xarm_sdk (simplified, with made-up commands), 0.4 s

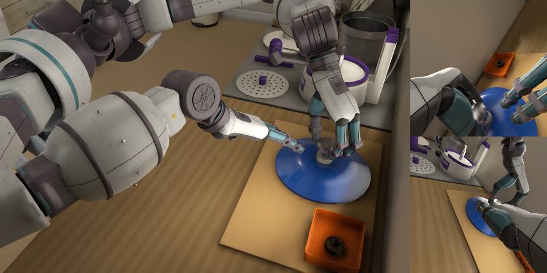R 616 -171 68, 1 0 -100, 76 64 1, 35, tips 73 128 92, 38 177 120, 6 190 126. L 778 -58 90, 1 0 -100, -79 61 -1, 39, tips 23 -27 153, 30 -86 155, 6 -87 154. Base. Camera 786 -791 676, -29 71 -64, 93 38 -1
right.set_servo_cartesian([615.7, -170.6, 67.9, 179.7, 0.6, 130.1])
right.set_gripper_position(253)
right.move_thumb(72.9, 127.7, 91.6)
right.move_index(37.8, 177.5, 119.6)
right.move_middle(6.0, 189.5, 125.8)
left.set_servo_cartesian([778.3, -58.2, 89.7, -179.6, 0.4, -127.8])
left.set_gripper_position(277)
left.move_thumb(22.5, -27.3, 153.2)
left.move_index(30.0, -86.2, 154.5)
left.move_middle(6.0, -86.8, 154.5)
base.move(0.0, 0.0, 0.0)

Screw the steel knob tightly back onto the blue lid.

right.set_servo_cartesian([616.0, -170.9, 67.5, 179.7, 0.6, 130.1])
right.set_gripper_position(250)
right.move_thumb(72.7, 127.6, 91.6)
right.move_index(37.1, 176.9, 119.0)
right.move_middle(5.9, 189.7, 125.6)
left.set_servo_cartesian([777.0, -56.4, 88.6, -180.0, 0.0, -158.5])
left.set_gripper_position(170)
left.move_thumb(23.8, -54.6, 146.1)
left.move_index(28.4, -70.2, 150.6)
left.move_middle(6.5, -76.9, 150.6)
base.move(0.0, -0.2, 0.0)
